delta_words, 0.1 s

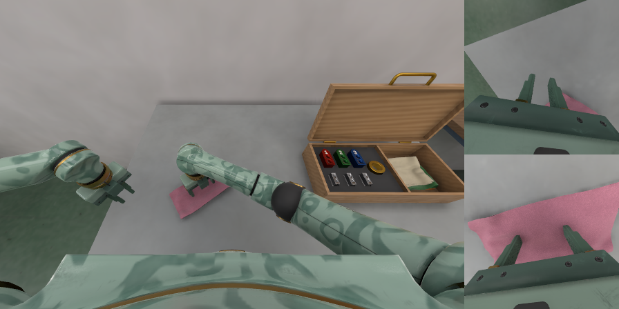R -118 578 255, 0 100 1, 80 0 60, 84. L -353 495 189, 0 100 0, 50 -1 86, 27. Base. Head 0 54. Camera 592, 0 81 58, 100 0 0

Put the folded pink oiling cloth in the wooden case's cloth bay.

R down 2 tipaway 0 L right 0 tipaway 0 B500500500 E499500
